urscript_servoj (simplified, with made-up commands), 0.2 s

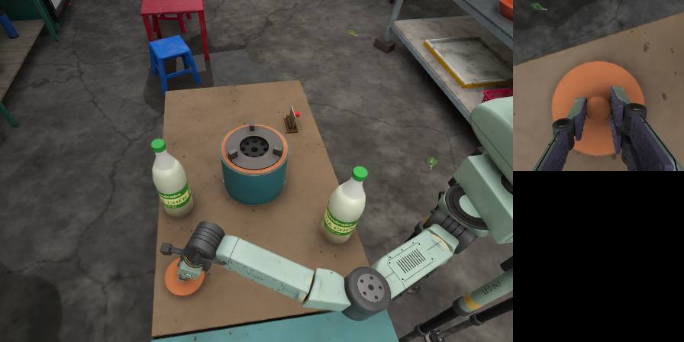R joints -31 97 84 59 91 77 -11, 967 -16 46, 36 -12 -93, -31 -95 0, 25. Torso joints 617. Base. Camera 811 337 919, -9 -62 -78, -99 13 1
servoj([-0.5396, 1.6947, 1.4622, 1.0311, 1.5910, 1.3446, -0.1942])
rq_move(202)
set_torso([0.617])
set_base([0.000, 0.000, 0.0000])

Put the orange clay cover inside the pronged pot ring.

servoj([-0.5372, 1.7031, 1.4579, 1.0256, 1.5862, 1.3528, -0.1916])
rq_move(255)
